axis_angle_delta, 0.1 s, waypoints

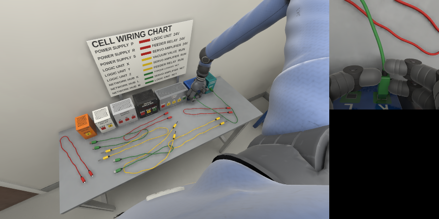R 669 -555 46, -5 10 -99, -6 99 10, 4, tips 0 -15 157, 15 9 160, -15 15 160. Base. Head -26 52. Camera 124 -42 828, 56 -27 -79, -44 -90 0

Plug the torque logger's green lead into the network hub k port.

position: 0.4 0.0 0.0; rotation: -1.00 -0.07 0.02 2.7; gripper: 0.0; thumb: 0.0 1.7 -1.1; index: 0.0 -1.6 -1.0; middle: 0.0 -1.5 -0.8
base: 0.0 0.0 0.0
head: -0.8 0.1
